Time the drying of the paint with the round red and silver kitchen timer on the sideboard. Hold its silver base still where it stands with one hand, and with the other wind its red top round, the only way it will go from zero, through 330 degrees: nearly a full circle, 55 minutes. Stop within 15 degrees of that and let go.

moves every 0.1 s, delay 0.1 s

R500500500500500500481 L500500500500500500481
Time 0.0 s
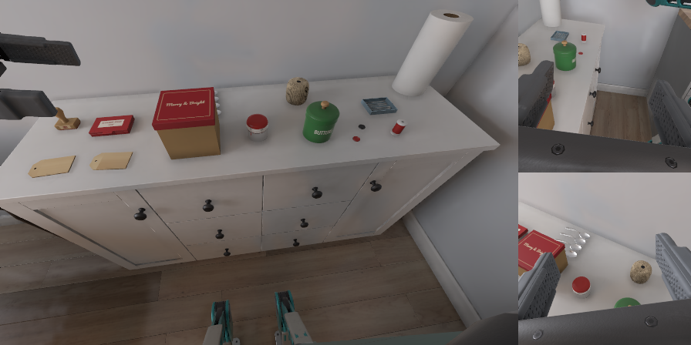C552 R536501345447537576574478563094e608540295 L440533313596517520519508402094e388573247

R498504500500499499500 L505502503499497501500
R496510501499497496500 L512506508497493503500
R493517502499495494500 L521510514493489505500
R489523504499494492500 L529514520491484507500
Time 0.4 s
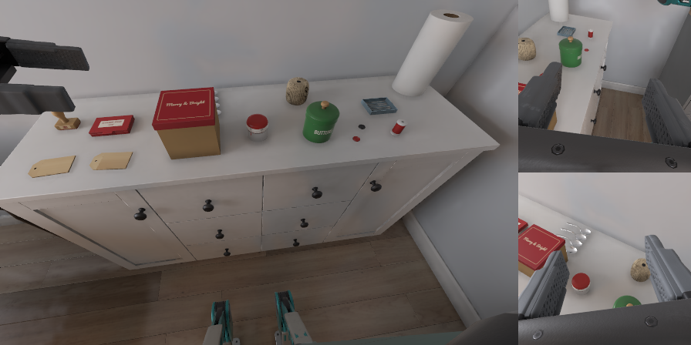C552 R534504346446540574572476565075e608540295 L444535316594521527526505404075e388573247

R486528505498492489500 L534517523489479509500
R485531506497491488500 L536520523488476510500e497490514
R484533506497491488500 L536521522489475511500e504491526
R483533507498491487500 L536521521490474511500e514494537
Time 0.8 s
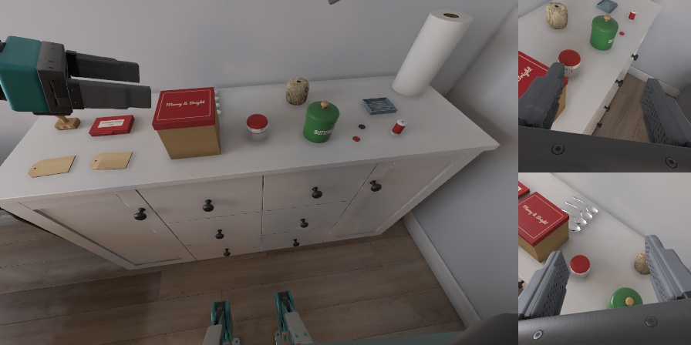C552 R528517348445551566558468575075e606543296 L459543325577540549555496417075e386569250

R483533508498491487500 L535522520490474510500
R483532508497491488500 L533522518491473510500
R484532508497491488500 L532523516494472510500
R484531508498491487500 L532525515496472510500
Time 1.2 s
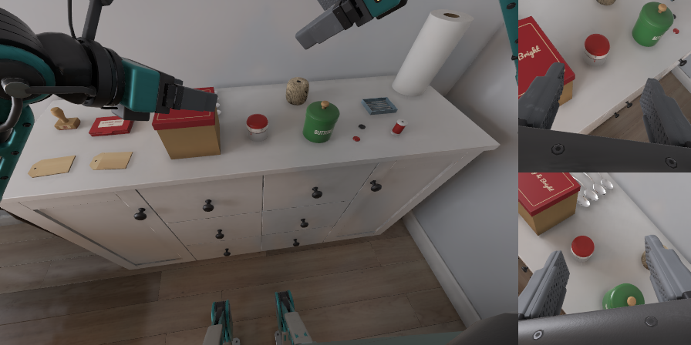C552 R520531351447564556540461583075e601545300 L475553334546559567584497446075e397568269

R485528507498492489500 L529525513499474507500e543496534
R487524506498493491500 L524524511502479505500e528490524
R489521506499494492500 L521524510504482503500e518477525
R490521506499494492500 L521525510506485501500e509456530
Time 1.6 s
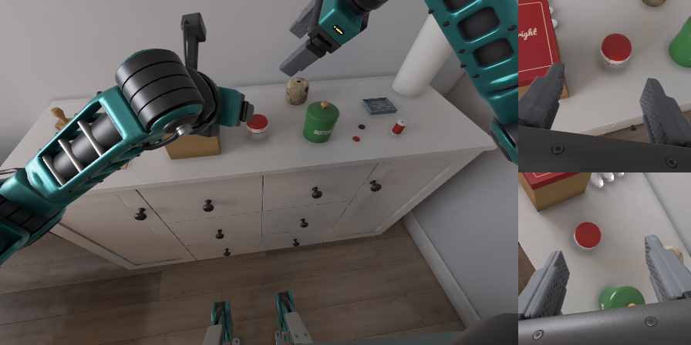C552 R514544355453574548523458588075e595546304 L487564339513562578598506479075e415566284

R490522506499494492500 L519527512508488499500e508442531
R489521506499494492500 L517529513509490498500e518441528
R488525506498494491500 L516530513510492497500e529445524
R487529506498493489500 L514529514511495496500e536452518
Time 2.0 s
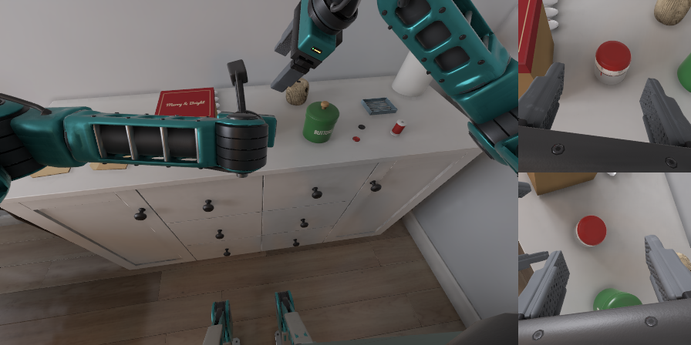C552 R509554357459581542509458590075e590547306 L496576345498550587600506498075e421544297

R488529506499493490500 L510525513510498496500e535463511
R490525505499493492500 L507518510507500496500e531473506
R493520503499495494500 L505511505e520484503
R495514502499497496500 L502505502501500499500
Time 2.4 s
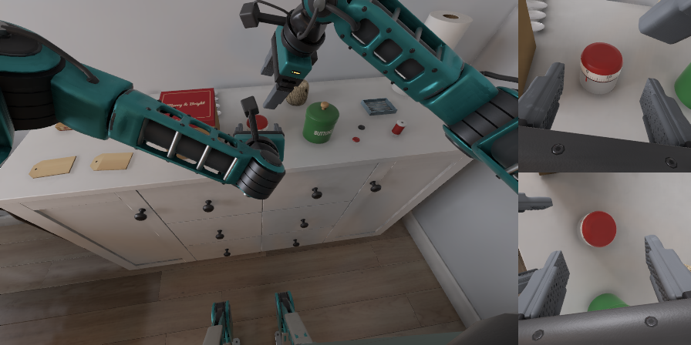C552 R504566360466587536493460591075e583548309 L500585350499538593600501501075e437527303

R497507501500498497500
R499502500500499499500
L500500499
R501500500
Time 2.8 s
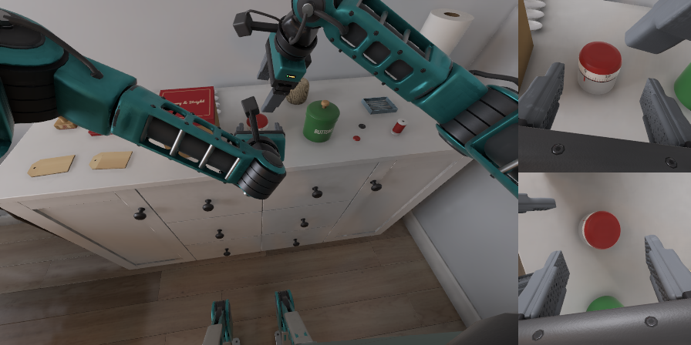C552 R503568360468588535490461591075e580549310 L500585351499537593600500501075e439525303

hold
R499503502499498499500 L499505505e502499500
R497506505498495497500 L499511512e506498501
R495511508497492494500e495499502 L499516518501500500500e511500500
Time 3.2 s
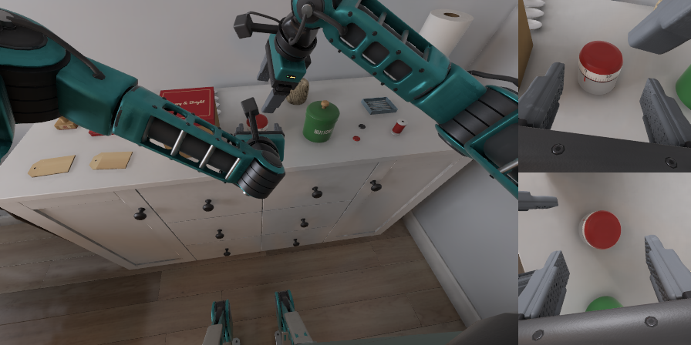C552 R503569361469589533487462592075e580549310 L500587352499537593600500501075e439526303

R493515511497488492500e482495507 L498520522e514501500
R492517512496486491500 L498522524501500500500
R493518511495485490500 L498523524501500500500e515507499
R495518510495485490500e476493507 L499520522501501500500e518504499
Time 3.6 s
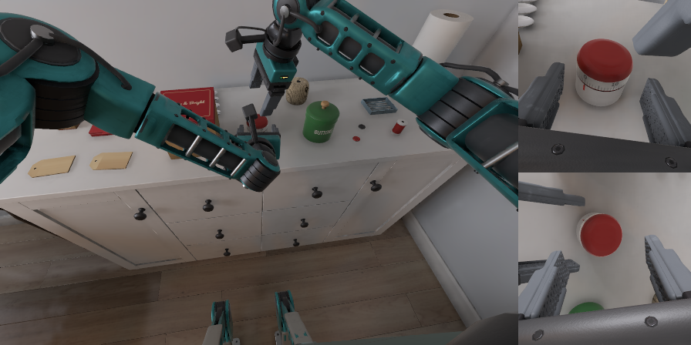C552 R500576366475594522466470589075e573547313 L499596362498536593600500502075e444528303

R497517508495485490500 L500516518e514505499
R497517507495485490500 L499514513e508508499
R497514505495485491500 L499508510500500500474e505505499
R499515503495485491500 L500506505
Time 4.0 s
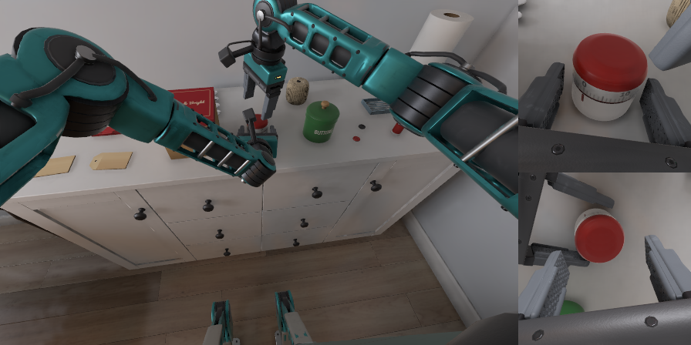C552 R498584369486599509442484580075e562543316 L499603370499535594600500501075e451530302

R501514503496485490500
R501512501497488492500
R500509500497491494500
R501505500498494496500
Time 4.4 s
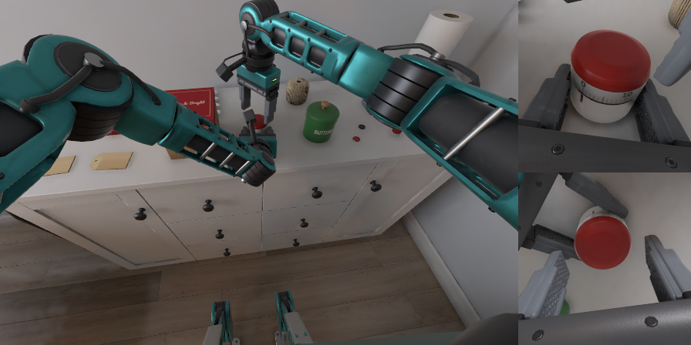C552 R499590370498600501426497567075e552541316 L499604370499535594600500501061e451532302

hold
hold
R500504500500501500496
R499509500
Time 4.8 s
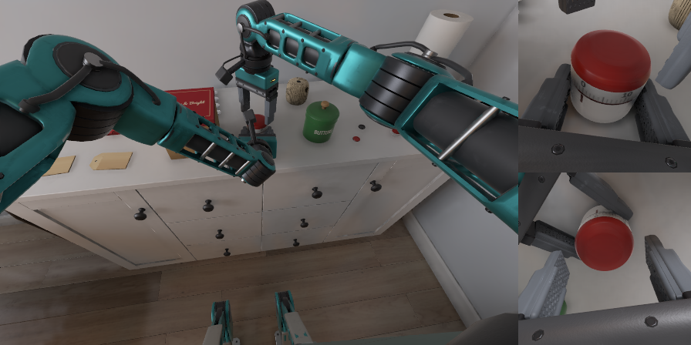C552 R499591370500600500424500565075e549540316 L499604370499535594600500501061e451532302

R499511500
R499511500501500501500
R500508500
R501505500
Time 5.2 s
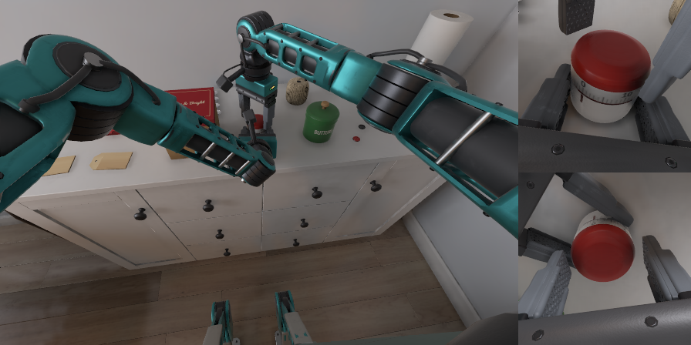C552 R498595370500600500424499565071e549542316 L499604370499535594600500501061e451532302

R500502500
hold
R499500500500500500478
hold
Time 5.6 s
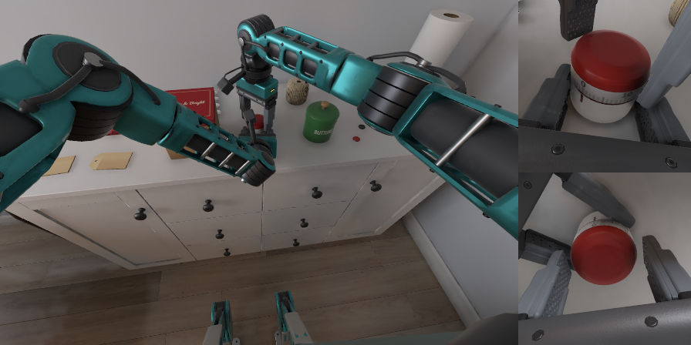C552 R499596370500600501424499565071e549543316 L499604370499535594600500501061e451532302

hold
hold
hold
hold
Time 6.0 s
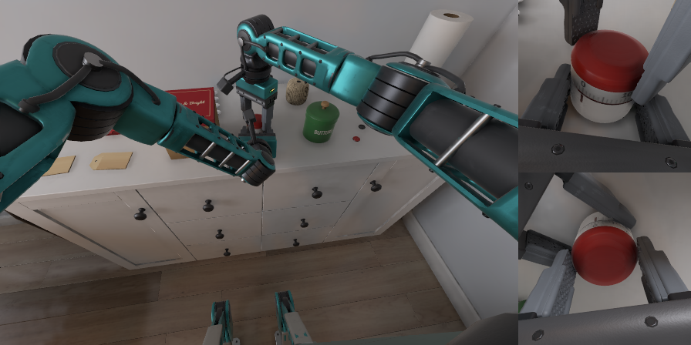C552 R498596370500600500424500565061e549543316 L499604371499535594600500501061e451532302

R500500500500502500500
R500500500500515500500
R500499501500530500500
R500499501500542500500
R500500500501550500500
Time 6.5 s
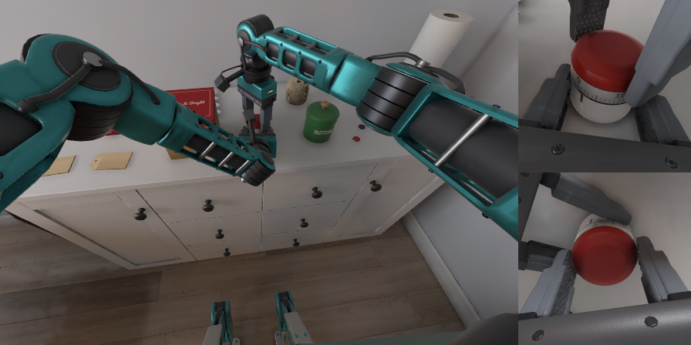C552 R499596370500600500441500581061e549543316 L499604371500535594600500500061e451531302

R500500500501553500500
R500500500500554500500e497506498
R500500501500554500500
R499500500501554500500
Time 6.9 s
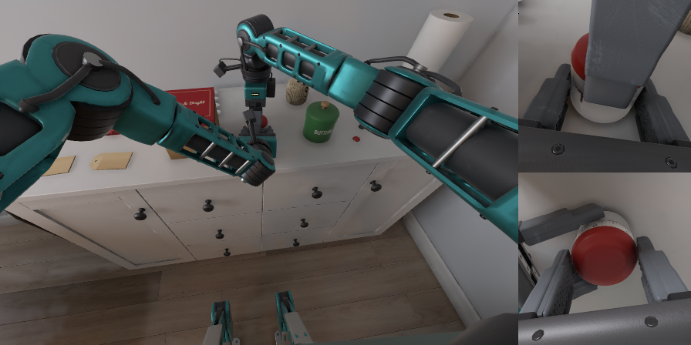C552 R499596370500600500515500599061e548545315 L499604371500535594600500500061e451531302

R500499500501554500500
R500499500501554500500
R500500501500554500500
R499500500500554500500
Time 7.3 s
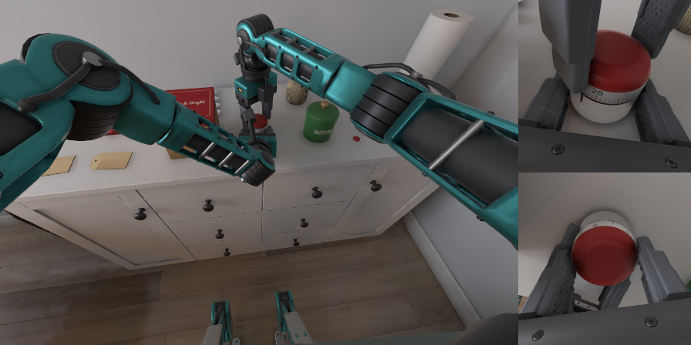C552 R499596370501600500583499556061e547546315 L499604371500535594600500500061e451531302

R500499500501554500500e496507498
R500499500501552500500
R499500500500541500500
R499500500500528500510
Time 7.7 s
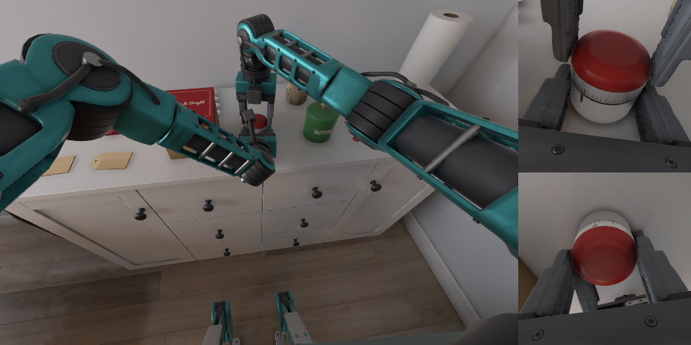C552 R499596370500600500598500479061e546549314 L499604371500535594600500501061e451531302

R500499500500515500509
hold
hold
R500501500500497499500
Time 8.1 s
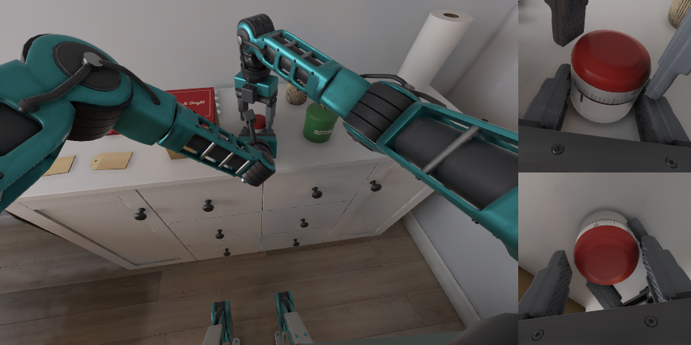C552 R498596370500600500588500453071e545549314 L499604370500535594600500500061e451532302

R500500500500485500500
R500500500500471500500
R501500500500458500500
R500500500500450500500
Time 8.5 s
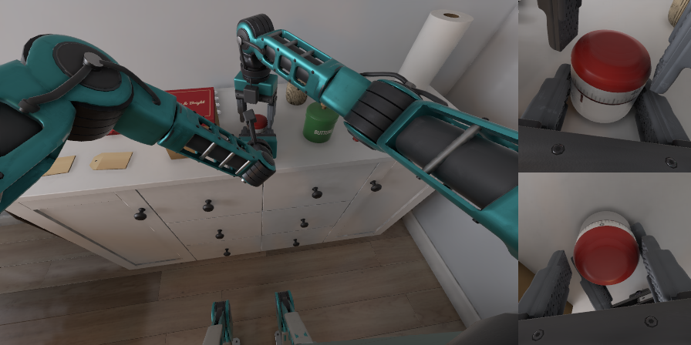C552 R498596370500600500597499475070e545548314 L499604370499535594600500501061e451532302

R500500500500447500500
R500500500500446500500
R500500500500446500500
R500500500500447500500e501499501
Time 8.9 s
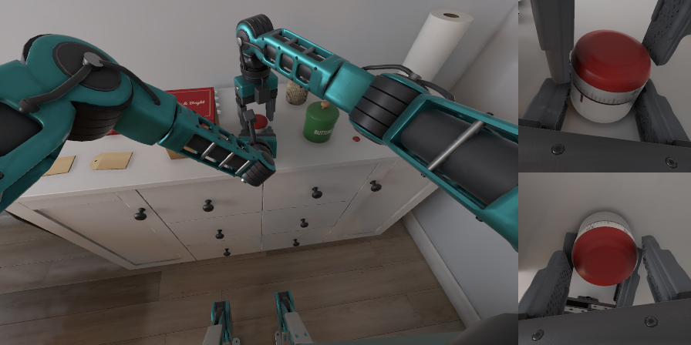C552 R499596370501600500586499552070e547546315 L499604370499535594600500501061e451532302

R500500500499447500500
R500500500499446500500
R500500500500446500500
R500500500500447500500
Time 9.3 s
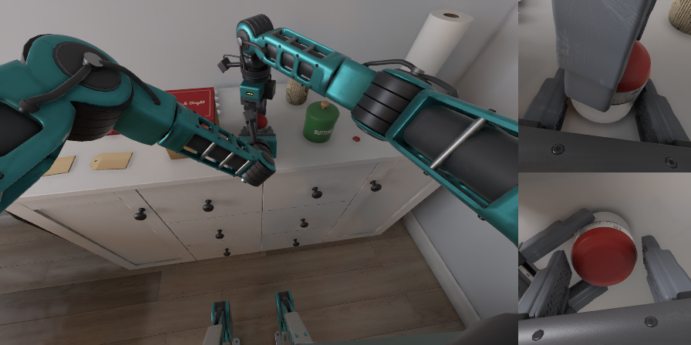C552 R498596370500600500520500598070e548545315 L499604370499535594600500501061e451532302

R500500500500447500500
R500500500500448500500
R500499500500459500500
R500499500500473500500
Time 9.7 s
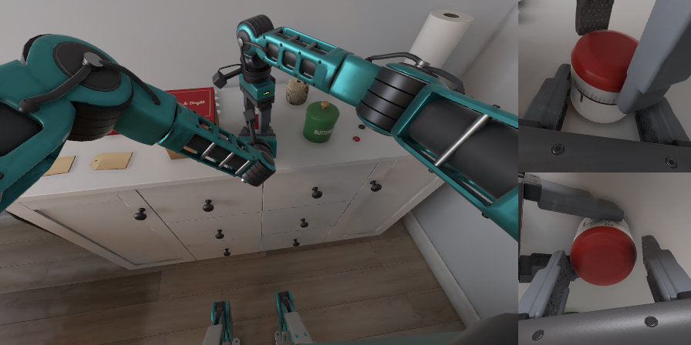C552 R498596370500600501443500582070e549543316 L499604370499535594600500501061e451532302

R500500500500486500500
hold
hold
R500500500500500500479
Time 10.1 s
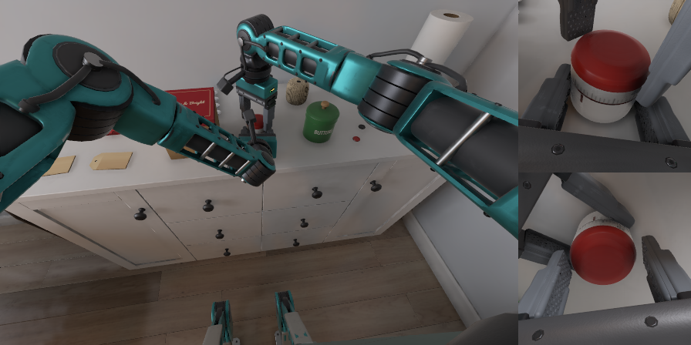C552 R498596370500600501424499565070e549542316 L499604370499535594600500501061e451532302

hold
hold
hold
R499500500500503500500
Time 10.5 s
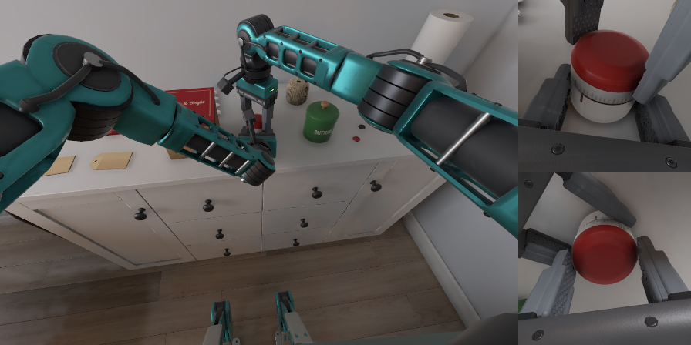C552 R499596370500600501424500565061e549542316 L499604371499535594600500501061e451532302

R499500500500515500500
R499500500500530501500e499505499
R500500500500542501500
R499500500500550500500
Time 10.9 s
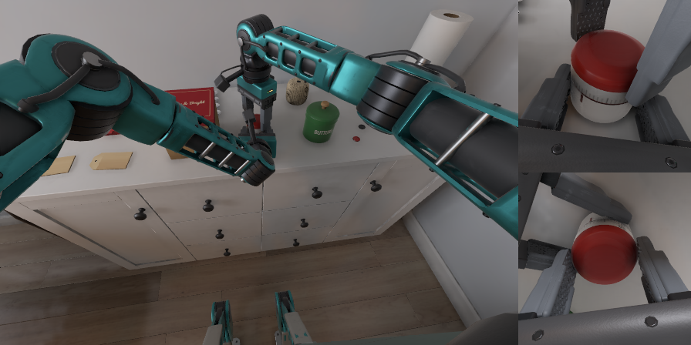C552 R499596370500600500441500580061e549543316 L499604371499535594600500501061e451531302

R499500500501554500500
R499500500501554500500
R500500500501554500500
R499500501501554500500e496505498
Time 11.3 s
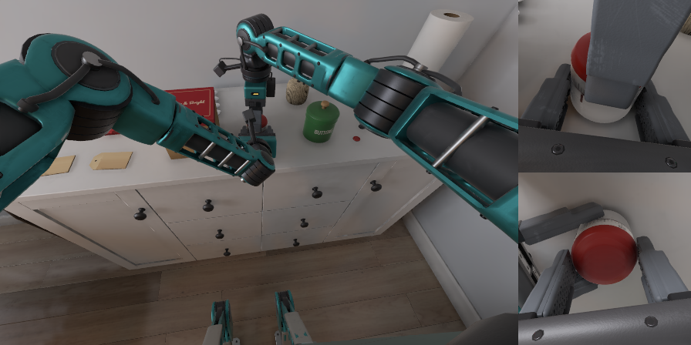C552 R499596370501600500516500599061e548544315 L499604371499535594600500501061e451531302

R499500501501553500500
R500500500501554500500
R500500500501554500500
R500500501501554500500
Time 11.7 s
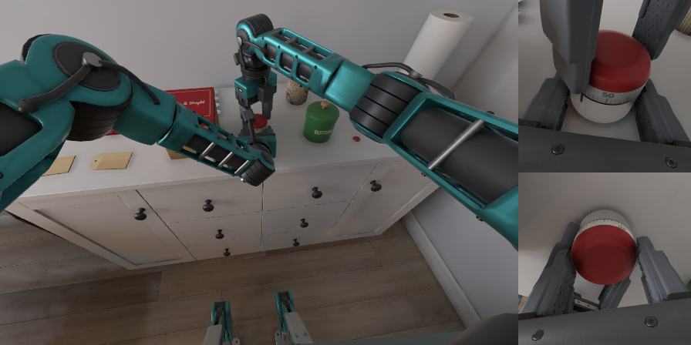C552 R499596370501600500583500556061e547546315 L499604371500535594600500501061e451532302

R499500501501554500500
R500500501501552500500e495507498
R500500501501541500500
R500500501500528500500
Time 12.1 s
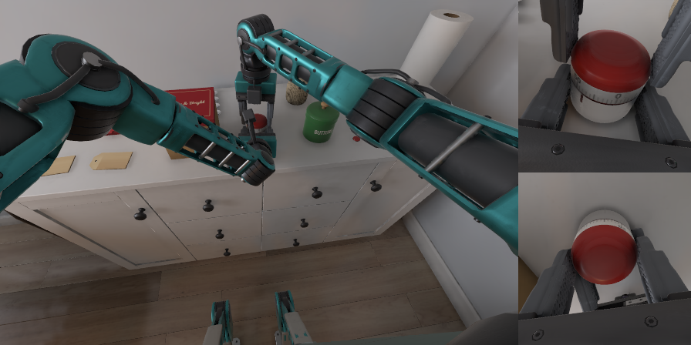C552 R499596370500600499598500478061e546548314 L499604371500535594600500501061e451531302

R500500501500515499500
hold
hold
R500500500500500500514
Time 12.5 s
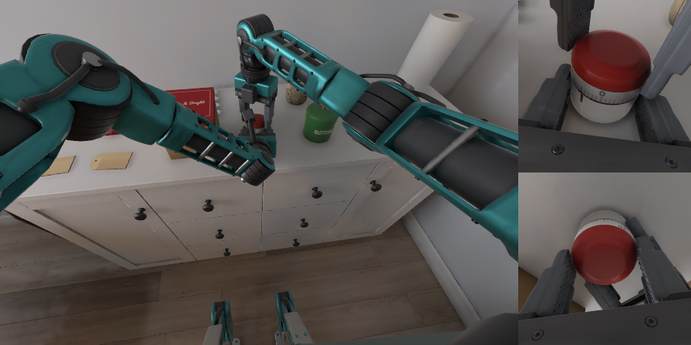C552 R498596370500600499589499454061e545549313 L499604371500535594600499501061e451531302

hold
hold
hold
hold
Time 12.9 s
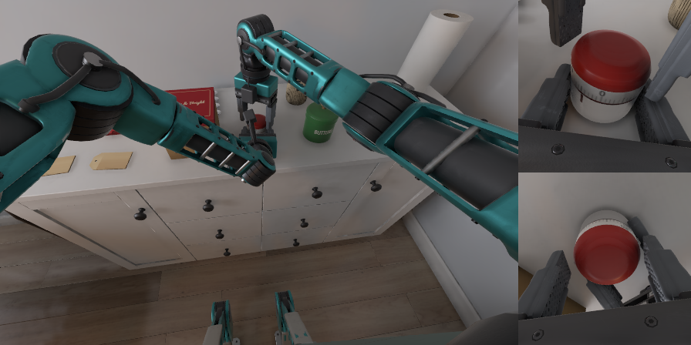C552 R498596370500600499589500453075e545549313 L499604370500535594600500501061e451531302

hold
L499499500500500500514
hold
hold
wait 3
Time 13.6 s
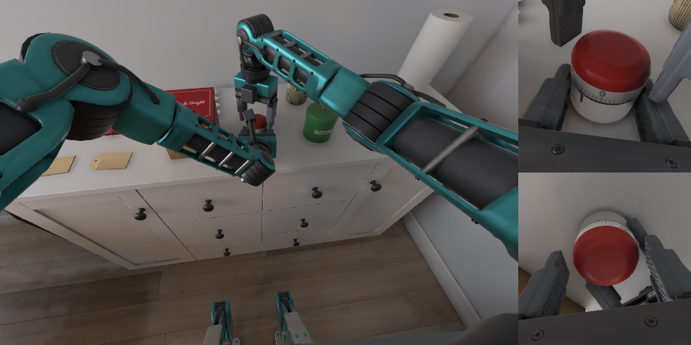C552 R498596370500600499589499454075e545549313 L499604370499535594600500501061e451531302

hold
hold
hold
hold
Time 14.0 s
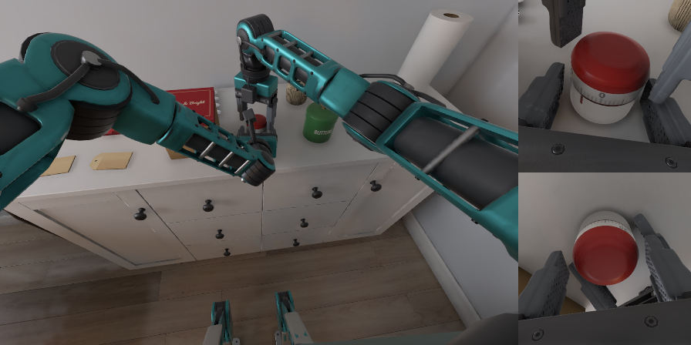C552 R498596370500600499589499454075e545549314 L499604370499535594600500501075e451531302

R500499500
R500493500
R500485500 L500500499
R501476500501500500500 L500497493
R502469499502500501500 L500492485
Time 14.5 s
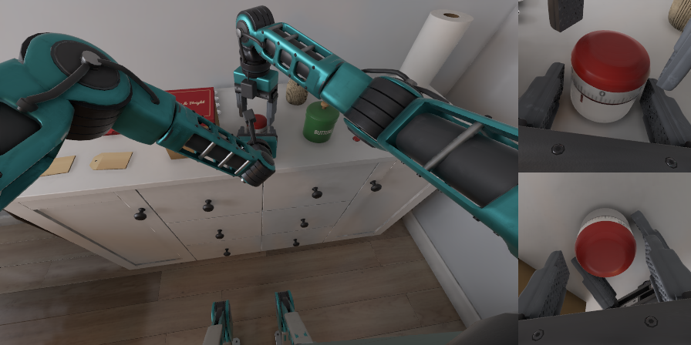C552 R498592370500600500589500454075e545548314 L499604370499535594600500501075e451531302

R503464496503500503500 L501486477
R505462494506500506500 L501481471499499500500e496480501
R510463491510500509500e541499501 L500476467498499500500e496475500
R513467487512500512500e552500498 L501473466498499500500e495474499
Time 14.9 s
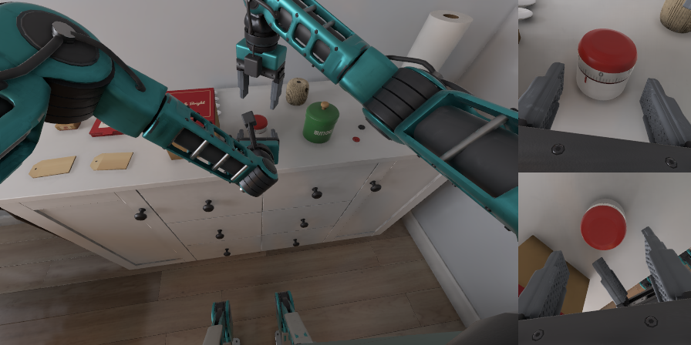C552 R500576368493599508588510454075e552545315 L499597359499536593600500501075e449526303

R514473484513500514500e551507493 L501473469497500500500e495476498
R513478484514500514500 L500474473497500501500
R511484487512500511500 L500480479
R508489491508499508500 L500486486499499500500
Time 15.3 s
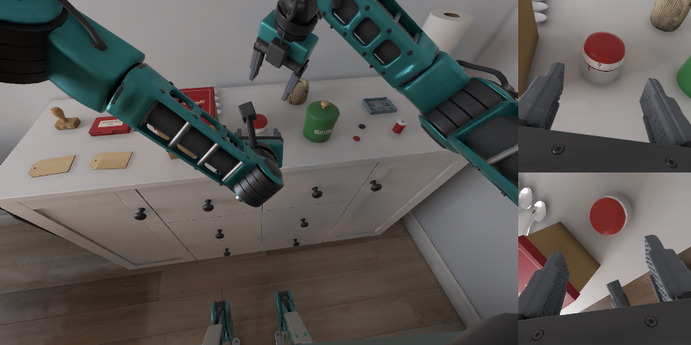C552 R507563361474592529584536459075e574547312 L499585345499540592600501501075e446514302

R504495495504499504500 L499493493
R501499499501500501500 L500498498
hold
hold
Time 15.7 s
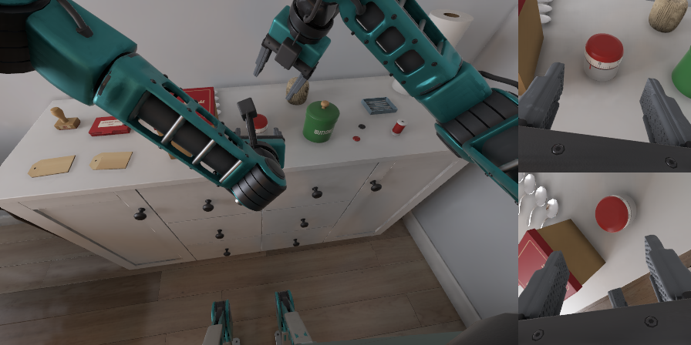C552 R508561360469589534582543461075e580550310 L499582342498540592600501502075e446511302

hold
L500500500
hold
hold
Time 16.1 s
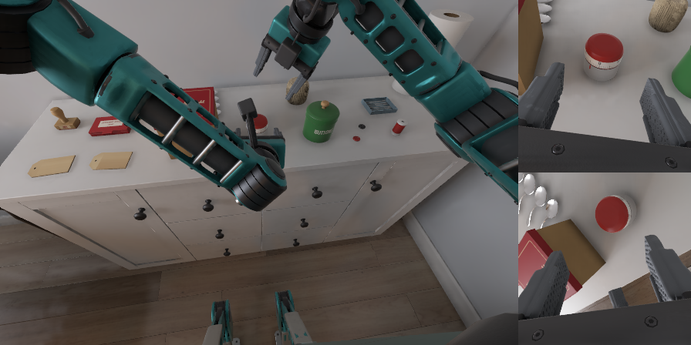C552 R508561360469589533582543461075e580550310 L499582343498540592600501502075e446511302

hold
hold
hold
hold
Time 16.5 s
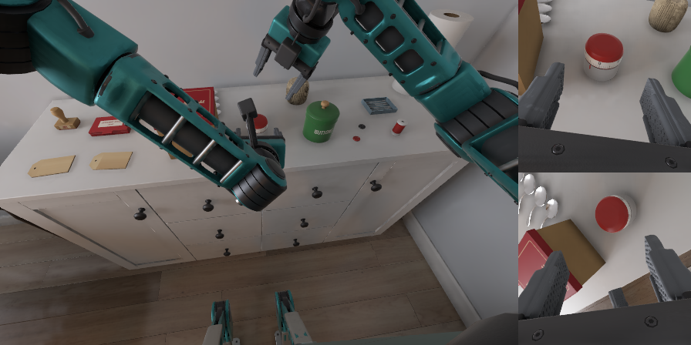C552 R508561360469589533582543461075e580550310 L499582343498540592600501502075e446511302

done
